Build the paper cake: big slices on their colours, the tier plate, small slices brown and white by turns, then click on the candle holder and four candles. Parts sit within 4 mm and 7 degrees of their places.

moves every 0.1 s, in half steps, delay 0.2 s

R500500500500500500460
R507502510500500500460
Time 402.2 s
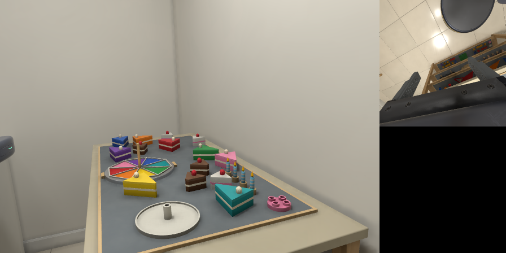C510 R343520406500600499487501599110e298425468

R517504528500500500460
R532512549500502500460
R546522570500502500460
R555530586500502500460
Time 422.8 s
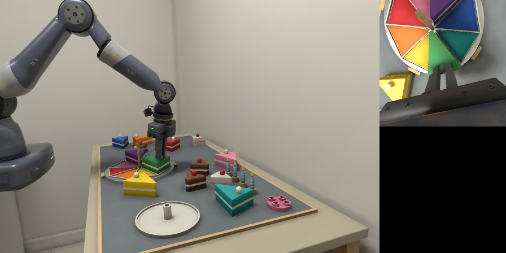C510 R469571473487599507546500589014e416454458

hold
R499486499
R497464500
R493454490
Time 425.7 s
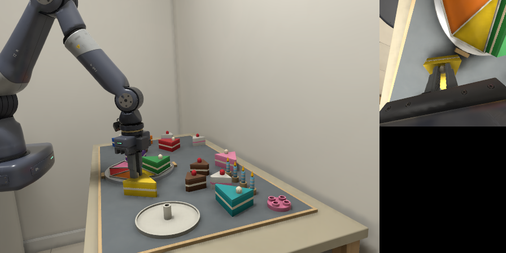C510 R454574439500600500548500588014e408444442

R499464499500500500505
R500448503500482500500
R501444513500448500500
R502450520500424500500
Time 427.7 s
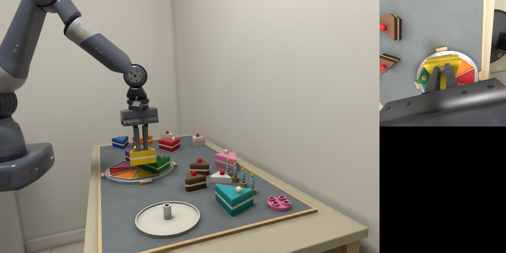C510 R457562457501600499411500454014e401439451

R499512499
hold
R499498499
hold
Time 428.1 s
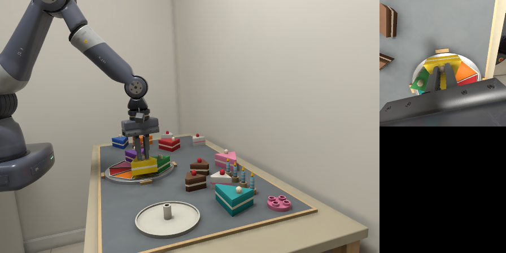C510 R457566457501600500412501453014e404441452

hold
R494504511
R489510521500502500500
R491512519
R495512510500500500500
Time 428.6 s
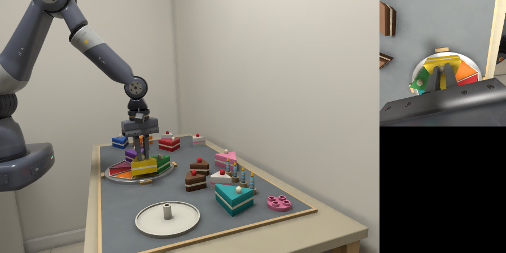C510 R456567459501600499412501453014e404441453

R497512503
R497510500
R499508499
R500508500
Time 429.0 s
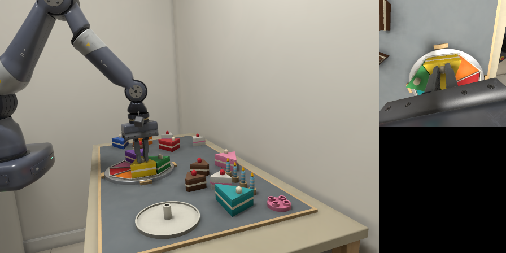C510 R455570461501600499412500453014e405442454

hold
hold
R499500499500500500511
hold
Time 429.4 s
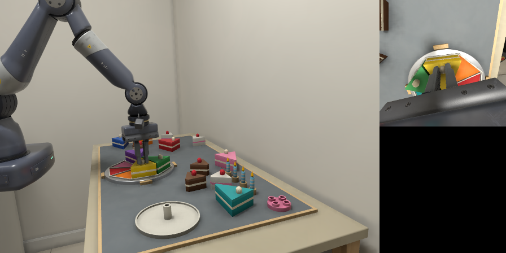C510 R455571461501600499412500453014e406443454

hold
hold
R499494499
R499476499
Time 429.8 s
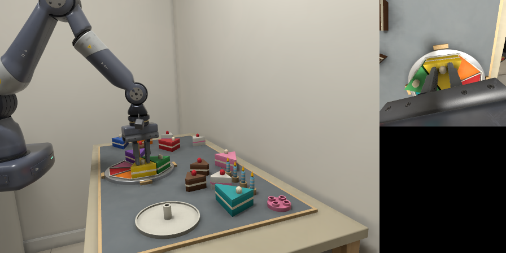C510 R455571461501600499412500453025e406443454

R501458501500502500500
R518454508503512500500
R542460516504524502500
R570470528508540503500
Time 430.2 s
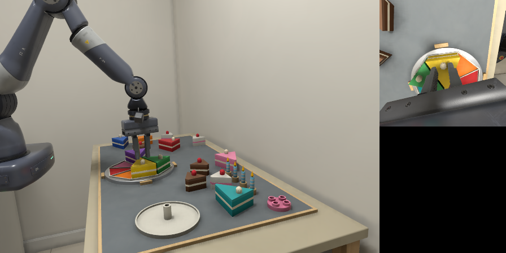C510 R457564461501600500410501457025e403440454

R592482537511554503500
R610490545513564502500
R623494550516568499500
R628498550517570498500
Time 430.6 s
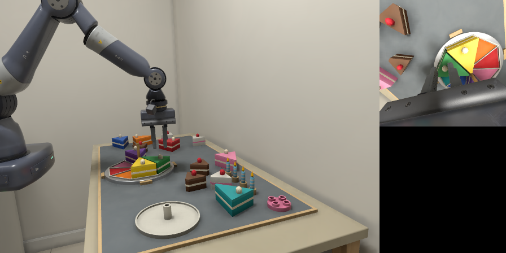C510 R473559468500600506401500487025e408444455

R630502549516572496500
R630506549516572494500
R626510547513570491500
R616516542512566489500
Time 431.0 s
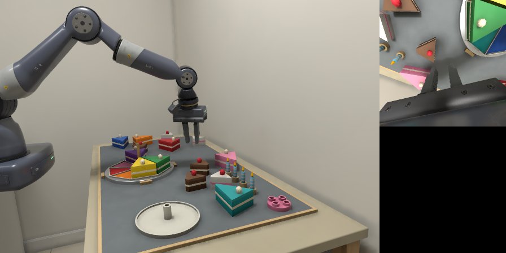C510 R501560479507598516408500540025e421460457

R599524536510556490500
R575536525506542492500
R550546516504528493500
R527546508503514494500
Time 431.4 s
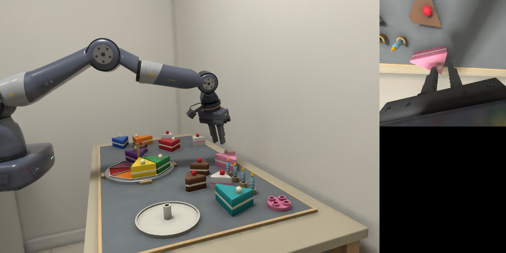C510 R525564487520596518435500576025e432482462

R508536500500504497500
R500518500
hold
R499498499
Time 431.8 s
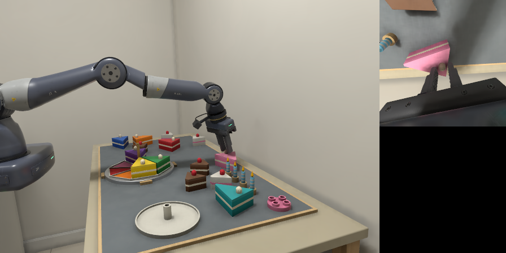C510 R530573489524596516443500582025e435496463

hold
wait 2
R499498499500500500495
hold
R497500500500500500495
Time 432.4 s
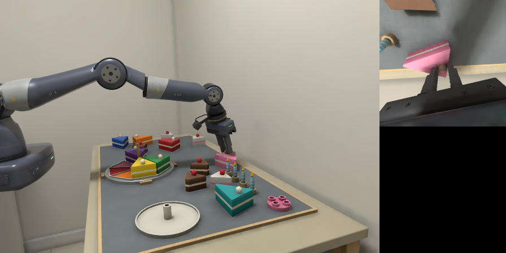C510 R530573489524596516443501582024e435496463

hold
R499498499501500499495
hold
R497498497500500500500
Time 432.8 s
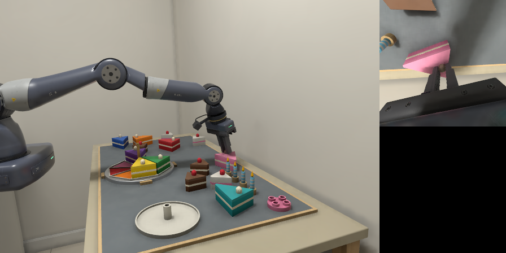C510 R530573489524596516443501582014e435496464

hold
R497488500500500500496
R497470500500500500505
R480456502500496500500
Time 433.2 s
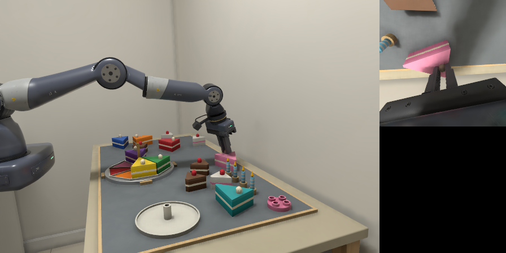C510 R530573489524596516443500582014e435496463

R447452505500488500500
R413450512500480500500
R385452523500474500500
R371458532499472501500
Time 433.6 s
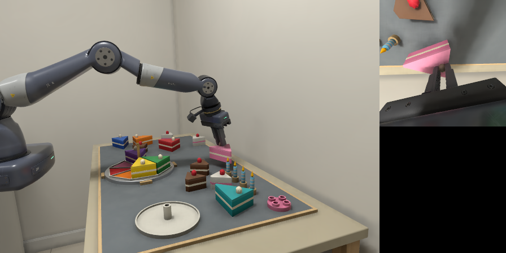C510 R520563491524595519436501577014e429476463

R367464536500472503500
R367468539500470503500
R367472539500470503500
R367474536500470503500
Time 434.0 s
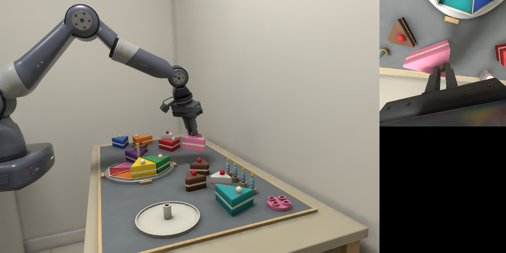C510 R492555499519595523421501561014e413452465

R366474532499470501500
R362474522500468500500
R361478509501468501500
R360484493500468503500
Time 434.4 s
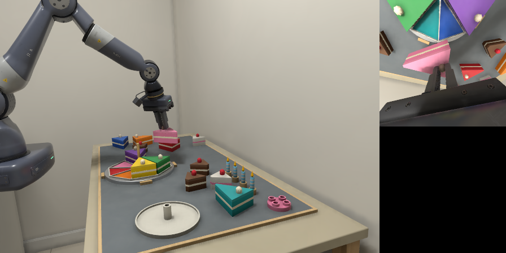C510 R463549506514596526409502542014e396438466

R364490477500470503500
R374504464500472503500
R400526460499478501500
R428550463499484501500
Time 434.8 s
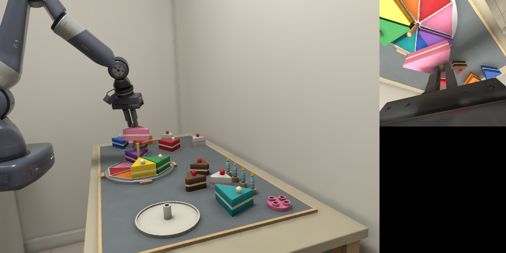C510 R434547503507596529402501521014e379428461

R457570474499490501500
R477574484
R492556491500498500500
R497532497
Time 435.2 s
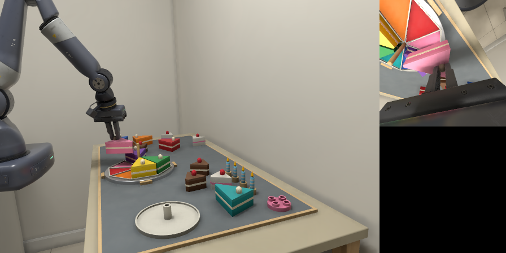C510 R423561497504596528401501513014e384430463

hold
hold
hold
hold
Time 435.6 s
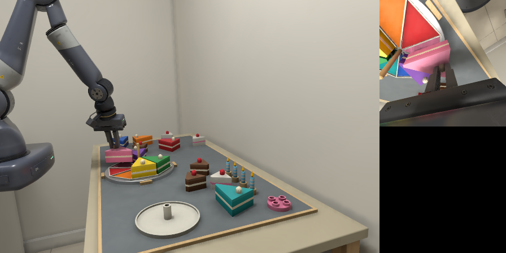C510 R423565497504596528401501512014e387432465

hold
R501500499
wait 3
R510504493
R520512489
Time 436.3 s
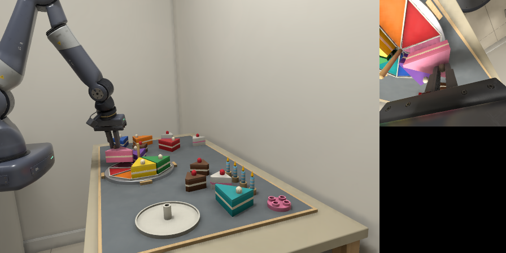C510 R423565497504596528401501512014e387433465

R517514489
R510512493
R504512496500500500500
R500512497
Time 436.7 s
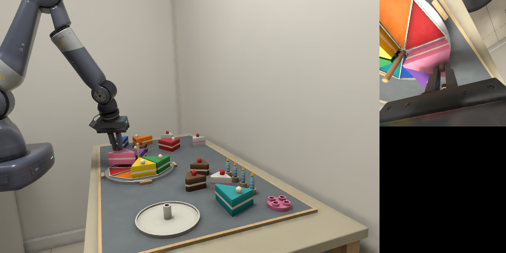C510 R426568495504596528401501512014e392435465

R499510499
R499506499
hold
R499500499
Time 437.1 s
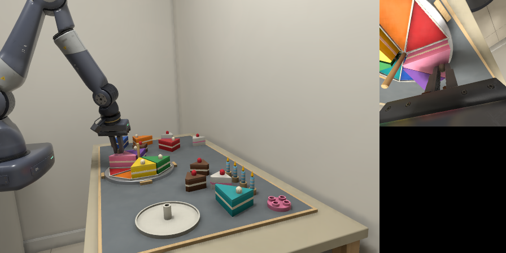C510 R427570495504596528401500512014e393436465

hold
hold
R499500499500500500511
hold
hold
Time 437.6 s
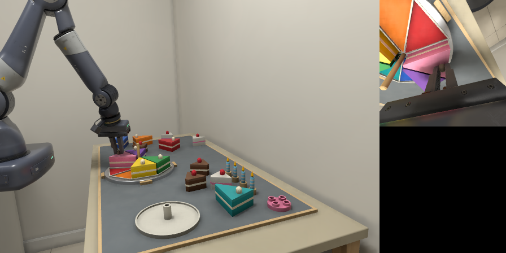C510 R427571495504596528401500512019e394436466

hold
R500486500
R499464499
R505448506
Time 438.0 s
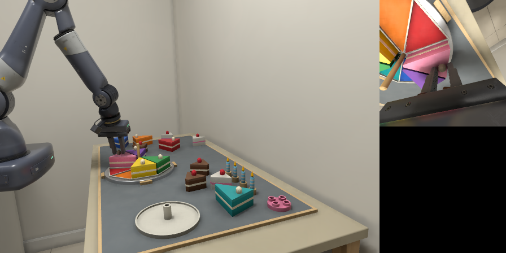C510 R427570495504596528401500512025e394436466

R516446520497500500500
R535454541493500501500
R554468564491500503500
R571484582489498502500
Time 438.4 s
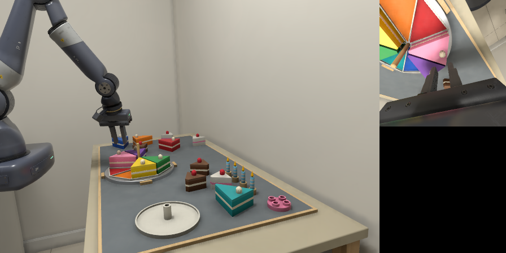C510 R431559500504597526401501512025e386432464

R579496593487498501500
R585504601486498499500
R587508602486498499500
R587512602487498501500
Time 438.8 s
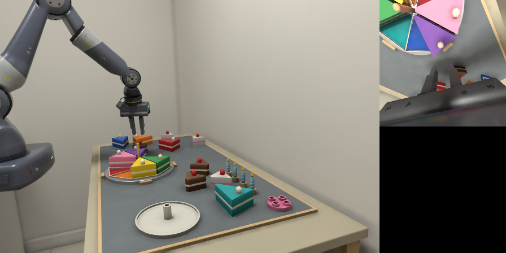C510 R448557520502599516401500511025e395441477

R584516599487498501500
R581522594487498501500
R573526585489500500500
R557532567493500498500
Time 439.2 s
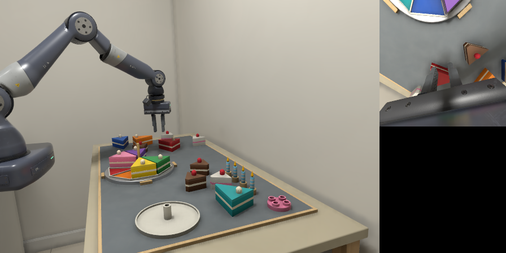C510 R464560539500600506400500509025e404456489

R537540545496498498500
R520542522
R510538507
R501528501501500499500
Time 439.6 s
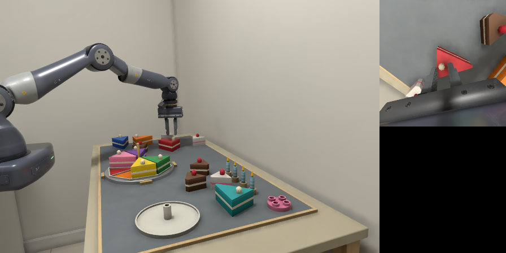C510 R475569552500600500400500509025e413480500

R499512499
hold
hold
hold
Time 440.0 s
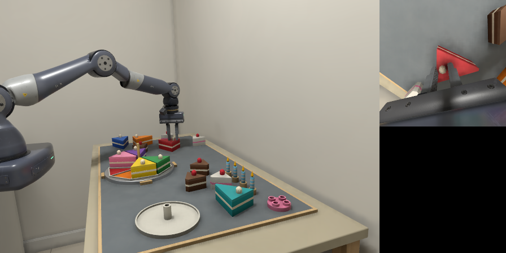C510 R476574552500600500400500509025e414485502

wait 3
R499496499500500500495
hold
R497498497500500500495
hold
R499498499500500500495
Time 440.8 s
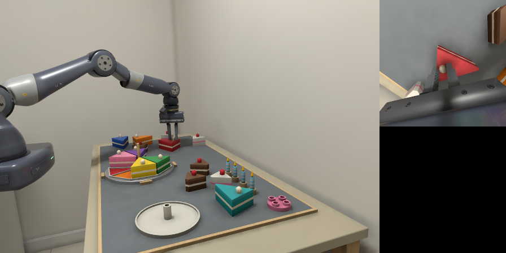C510 R476574552500600500400500509020e414485502

hold
R499498499500500500495
hold
R499492499
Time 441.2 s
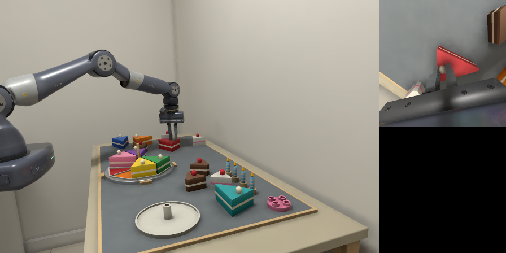C510 R476574552500600500400500509014e414485502

R497482497
R492470488500510500500
R479462468500526500500
R461456443500546500500
R446450422500564500500
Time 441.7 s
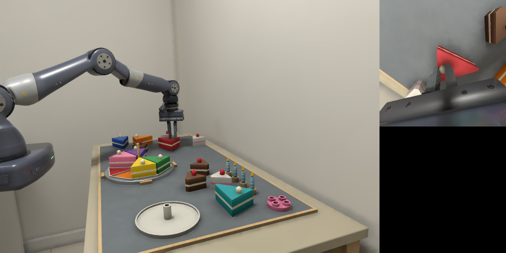C510 R475570551500600500401500514013e413478500

R438450410500578500500
R431452400499586501500
R426454394499590501500
R426458394499592501500
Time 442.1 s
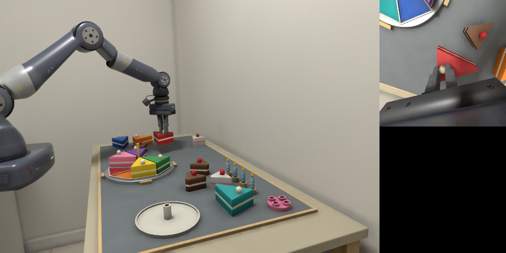C510 R465561537501600500416501555013e406459492

R426464394500592503500
R426472391501592501500
R425478390500594500500
R425486393499594501500
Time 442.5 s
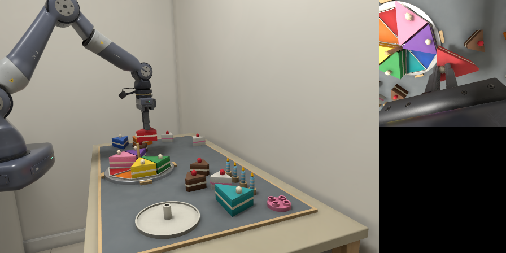C510 R449552514500600500470500595013e394440477

R429496397499590501500
R433506401499586501500
R441518413499574501500
R453532432499560501500
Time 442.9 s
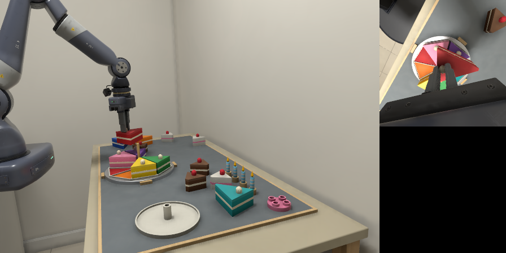C510 R431549489501600501546499589013e378428461

R466546452499542501500
R483554472500524500500
R492552488500510500500
R496542496
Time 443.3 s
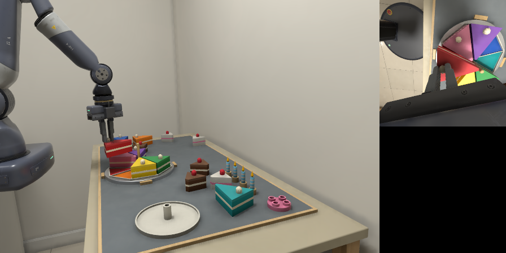C510 R422556476500600500576500565013e378427458

R500526497
hold
hold
hold
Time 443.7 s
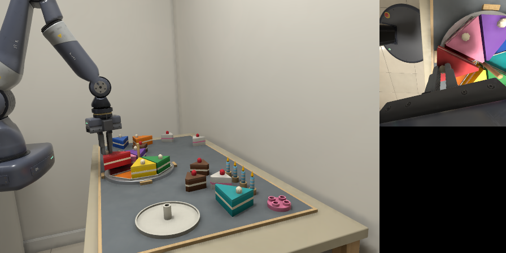C510 R421565475500600500579500561013e386431461

R511506506
R522512509501500499500
R520512506
R508512503
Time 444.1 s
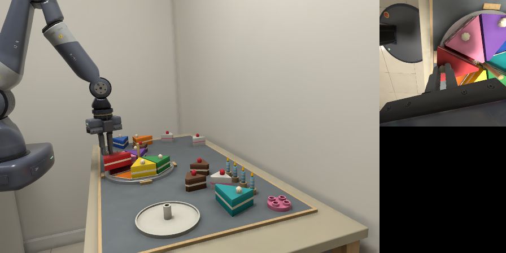C510 R423566475500600500579500562013e388432462

R503512500
R500510500
R499508499
R499508499
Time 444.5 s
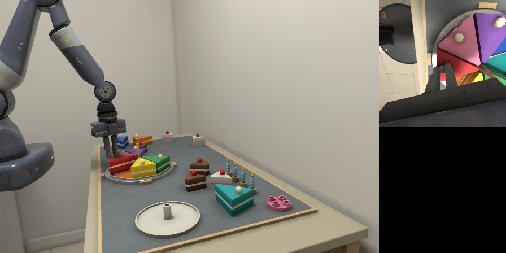C510 R425569476500600501579499561013e391434463

hold
hold
hold
hold
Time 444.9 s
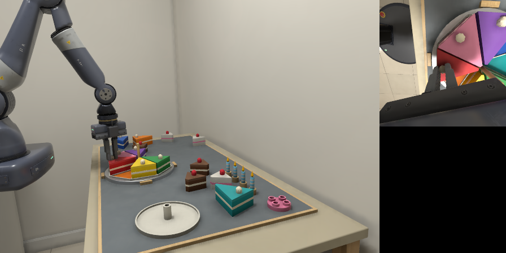C510 R425571476500600501579499562013e392435463

hold
R499500499
hold
hold
hold
R500500500500500500511
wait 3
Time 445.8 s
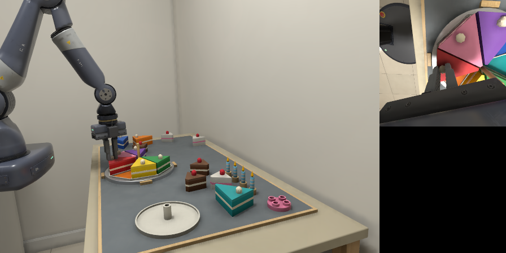C510 R425571476500600501579499562018e392435463

R499488499
R499468499
R498456510
R500456530500498500500
